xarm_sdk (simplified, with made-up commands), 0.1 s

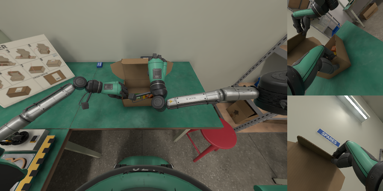R 536 -36 1043, 95 3 -32, 32 1 95, 0, tips 15 39 125, 20 52 126, 4 53 125, -13 53 122, -27 52 109. L 460 119 861, 23 -31 -92, -5 94 -33, 6, tips 15 -35 124, 21 -55 125, 4 -57 126, -13 -60 122, -27 -63 109. Base. Head 0 46. Camera 125 0 1308, 62 0 -79, 0 -100 0
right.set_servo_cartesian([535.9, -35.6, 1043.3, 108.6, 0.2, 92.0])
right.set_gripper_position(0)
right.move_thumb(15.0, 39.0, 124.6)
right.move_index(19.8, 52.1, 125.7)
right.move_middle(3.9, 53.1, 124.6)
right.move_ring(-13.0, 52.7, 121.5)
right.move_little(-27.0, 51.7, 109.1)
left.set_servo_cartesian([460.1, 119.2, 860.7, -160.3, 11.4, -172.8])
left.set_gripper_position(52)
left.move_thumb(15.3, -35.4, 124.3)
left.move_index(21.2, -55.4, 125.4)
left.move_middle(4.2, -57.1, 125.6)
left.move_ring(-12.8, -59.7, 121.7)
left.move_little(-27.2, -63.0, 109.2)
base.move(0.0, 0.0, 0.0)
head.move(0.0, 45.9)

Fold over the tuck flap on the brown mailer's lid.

right.set_servo_cartesian([536.5, -36.0, 1042.4, 108.7, 0.2, 91.9])
right.move_thumb(15.1, 38.5, 124.3)
right.move_index(19.7, 52.9, 125.6)
right.move_middle(4.0, 53.9, 124.4)
right.move_ring(-13.0, 54.7, 121.5)
right.move_little(-27.0, 53.7, 109.1)
left.set_servo_cartesian([460.4, 119.0, 860.6, -160.0, 11.3, -172.5])
left.set_gripper_position(63)
left.move_thumb(16.0, -34.8, 124.2)
left.move_index(22.2, -56.4, 125.4)
left.move_middle(4.0, -57.8, 125.4)
left.move_ring(-12.9, -60.4, 121.7)
left.move_little(-27.2, -64.0, 109.2)
base.move(0.0, -0.1, 0.0)
